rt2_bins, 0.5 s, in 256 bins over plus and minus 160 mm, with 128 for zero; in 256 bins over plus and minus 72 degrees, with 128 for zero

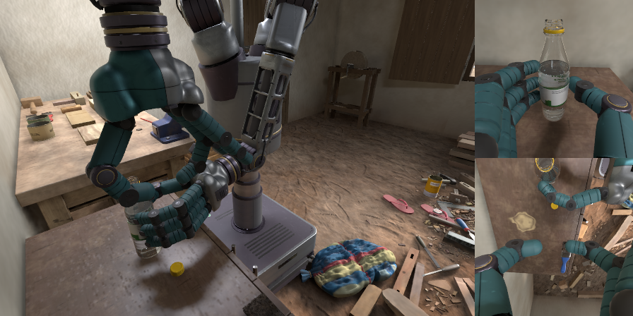R 537 -608 245, 0 -1 -100, -9 100 -1, 44, tips 0 -38 208, 37 163 208, 0 34 210, -37 163 208. L 396 -629 99, 4 -99 -14, -100 -4 0, 54, tips 0 43 232, 37 -39 235, 0 -40 234, -37 -40 235. Camera 922 -730 491, -72 53 -45, 61 79 -4

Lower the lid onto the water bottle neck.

0 122 128 99 128 128 129 200 128 128 128 128 128 128 128 128 128 128 128 128 99 134 135 128 128 128 206 128 128 128 128 130 128 128 129 128 128 130 128
